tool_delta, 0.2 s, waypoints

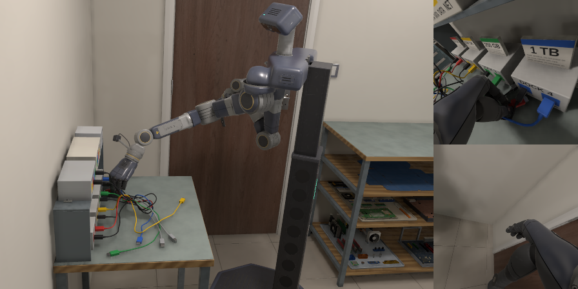R 33 700 2129, 0 100 0, -95 0 30, 96, tips 15 -12 123, 21 106 124, 4 106 125, -13 107 122, -28 104 102. L -340 818 1547, -18 98 8, 40 0 92, 0, tips 15 -43 125, 16 -53 126, 6 -44 74, -10 -40 66, -21 -39 60. Base. Camera 834, 3 36 93, 100 -8 0

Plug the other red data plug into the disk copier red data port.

R500500500 L499499499t501488496i502511496m500500497r500500497l501500497 B500500500
